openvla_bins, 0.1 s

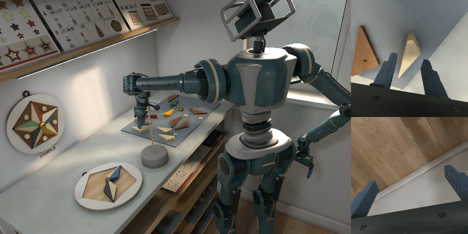R 708 310 1549, 6 88 48, -60 -35 72, 110. L -201 44 1583, -13 83 54, -33 47 -82, 40. Base. Camera 1700, -8 -87 -48

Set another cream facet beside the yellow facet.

128 128 128 128 128 128 255 128 134 131 129 130 127 94 128 128 128
